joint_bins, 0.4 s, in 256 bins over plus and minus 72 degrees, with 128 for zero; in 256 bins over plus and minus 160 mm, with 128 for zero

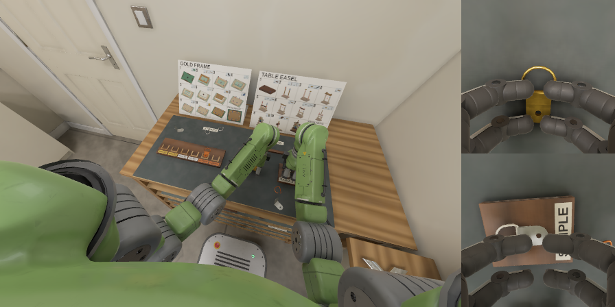R joints -6 -20 79 54 120 148 -51, 478 -153 875, 0 0 -100, -100 4 0, 8, tips 18 -12 130, 18 12 130, -18 12 131, -18 -12 131. L joints -28 -2 57 54 122 142 -31, 484 -4 836, 1 4 -100, 100 -4 1, 7, tips 18 12 131, 18 -12 131, -18 -11 132, -18 10 131. Torso joints 671. Base. Camera 101 16 1506, 54 14 -83, 25 -97 0

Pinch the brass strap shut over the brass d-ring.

128 128 128 128 128 128 128 16 128 128 128 128 128 128 128 128 128 128 128 128 126 130 126 125 125 127 129 15 128 128 128 128 128 128 128 128 128 128 128 128 128 128 128 128
